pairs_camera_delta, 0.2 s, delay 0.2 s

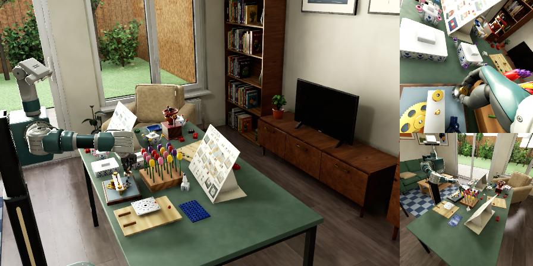R -410 205 2012, 2 92 38, 19 -38 91, 18, tips 15 30 124, 23 64 125, 6 63 125, -10 40 66, -21 39 59. Base. Camera 1787, -4 -92 -38

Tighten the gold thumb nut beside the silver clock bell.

position x=+1 y=-1 z=+1 rotation rx=+1.5 ry=+41.7 rz=+17.7 grip=-18 thumb thumb_x=+2 thumb_y=+15 thumb_z=-4 index index_x=-1 index_y=-7 index_z=-2 middle middle_x=+0 middle_y=-7 middle_z=-2 ring ring_x=+0 ring_y=+0 ring_z=-5 little little_x=+2 little_y=+0 little_z=-5 | base forward=+0 left=+0 turn_left=+0.0
